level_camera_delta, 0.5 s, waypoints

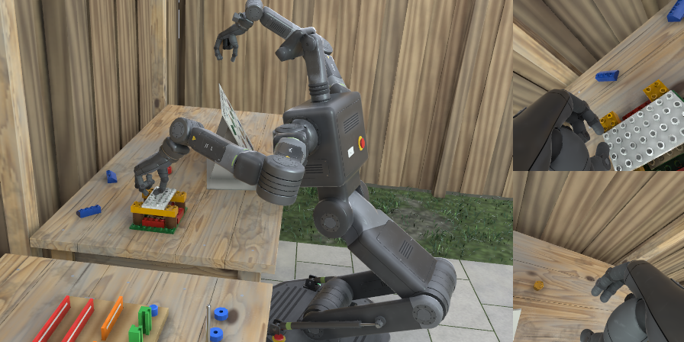R -98 371 2066, 0 100 0, -88 0 47, 44, tips 15 17 124, 24 76 125, 6 76 126, -10 40 66, -22 40 59. L -254 618 1289, 0 100 0, 99 0 -12, 2, tips 17 -35 115, 18 -62 120, 6 -41 78, -10 -43 56, -22 -42 50. Base. Camera 724, 2 38 92, 100 -6 0

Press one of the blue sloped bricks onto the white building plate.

R500500500500500500499t500500500i500500500m500500500r500500500l500500499 L500500500500500500594t498547509i506456504m500435547r500502507l500503507 B500500500
